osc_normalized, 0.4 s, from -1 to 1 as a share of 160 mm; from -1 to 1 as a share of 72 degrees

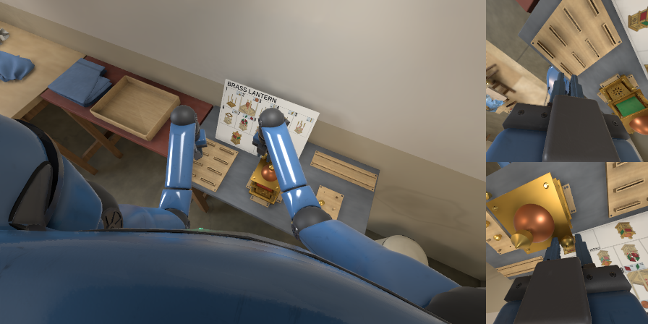R 507 38 190, 0 0 -100, 34 94 0, 31. L 450 298 189, 0 0 -100, 42 -91 0, 13. Base. Camera 91 16 948, 43 12 -89, 26 -97 0

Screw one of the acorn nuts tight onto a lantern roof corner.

[-0.001, 0.000, -0.003, -0.001, 0.001, 0.382, 0.57, 0.000, 0.000, 0.000, 0.000, 0.000, 0.000, 0.72, 0.000, 0.000, 0.000]
